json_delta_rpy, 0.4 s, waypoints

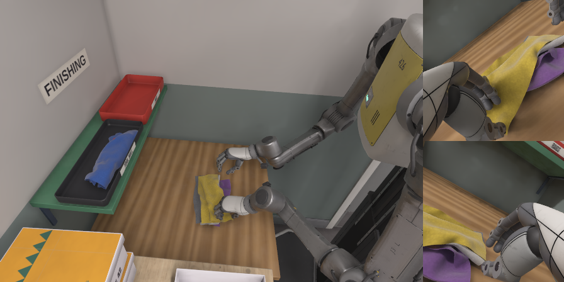R 517 -72 64, 35 18 -92, 92 13 37, 22, tips 15 32 134, 25 70 135, 7 70 135, -11 71 131. L 442 116 33, 9 -6 -99, -99 -7 -9, 29, tips 15 -28 134, 25 -73 136, 6 -74 135, -11 -73 132. Base. Camera 363 647 885, 22 -71 -66, -94 -33 4

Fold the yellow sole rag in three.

{"right": {"position": {"x": -0.1, "y": -0.2, "z": 0.0}, "thumb": {"thumb_x": 0.2, "thumb_y": -0.1, "thumb_z": -0.1}, "index": {"index_x": 0.0, "index_y": 0.1, "index_z": 0.0}, "middle": {"middle_x": -0.1, "middle_y": -0.7, "middle_z": 0.4}, "ring": {"ring_x": 0.1, "ring_y": -0.7, "ring_z": 0.2}}, "left": {"position": {"x": -0.2, "y": -0.4, "z": -14.2}, "rotation": {"roll": 0.0, "pitch": -0.1, "yaw": 0.1}, "thumb": {"thumb_x": -0.2, "thumb_y": 0.2, "thumb_z": 0.0}, "index": {"index_x": 0.0, "index_y": -0.1, "index_z": 0.0}, "middle": {"middle_x": 0.0, "middle_y": -0.1, "middle_z": 0.0}, "ring": {"ring_x": 0.0, "ring_y": -0.1, "ring_z": 0.0}}}
